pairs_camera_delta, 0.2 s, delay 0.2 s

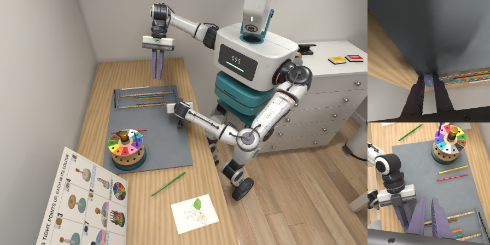R -121 -209 963, -9 91 40, -98 -15 11, 13. L -38 -102 1187, -13 -20 97, -99 9 -12, 19. Base. Camera 1640, 2 -70 -71

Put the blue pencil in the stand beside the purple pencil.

R: position x=+0 y=+0 z=+0 | L: position x=+0 y=+1 z=+1 rotation rx=-0.1 ry=+0.0 rz=+0.0 grip=-19 | base forward=+0 left=+0 turn_left=+0.0
